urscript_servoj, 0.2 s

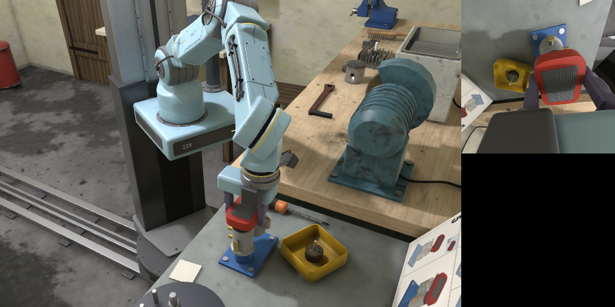R joints -1 53 -27 64 0 79 13, 695 -138 121, 1 -1 -100, -87 -49 0, 57. Torso joints 526. Base. Camera 1163 -472 652, -72 42 -56, 52 85 -2
servoj([-0.0104, 0.9256, -0.4680, 1.1240, 0.0020, 1.3737, 0.2252])
rq_move(53)
set_torso([0.526])
set_base([0.000, 0.000, 0.0000])

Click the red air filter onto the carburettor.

servoj([-0.0032, 0.9370, -0.4579, 1.1356, 0.0225, 1.3487, 0.2247])
rq_move(88)
set_torso([0.525])
set_base([0.000, 0.000, -0.0001])
